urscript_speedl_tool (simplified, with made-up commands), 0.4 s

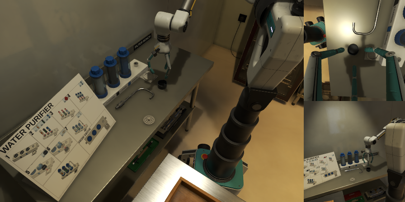R 54 777 913, 0 100 0, -48 0 88, 76, tips 0 -44 200, 39 22 199, -38 22 200. Base. Camera 884, 0 74 67, 100 0 0

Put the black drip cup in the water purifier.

speedl(in_tool([-0.006, -0.003, 0.076, 0.01, 0.00, -0.05]), a=5)
rq_move(144)
set_thumb([0.000, 0.000, 0.000])
set_index([0.000, 0.000, 0.000])
set_middle([0.000, 0.000, 0.000])
set_base([0.000, 0.000, 0.000])
